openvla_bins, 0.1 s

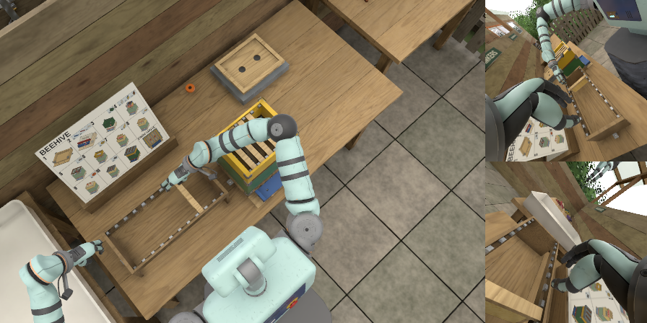R -248 87 1550, -30 41 86, -81 38 -46, 34, tips 12 16 105, 18 62 105, 3 63 105. L -438 280 1276, 1 34 94, -66 71 -25, 26, tips 12 -20 104, 17 -58 106, 3 -59 106. Base. Camera 1740, -1 -34 -94

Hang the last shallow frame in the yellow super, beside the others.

137 133 139 132 138 114 108 128 128 128 128 128 128 128 128 128 128 128 128 128 128 128 82 128 128 128 128 128 128 128 128 128 128 128 128
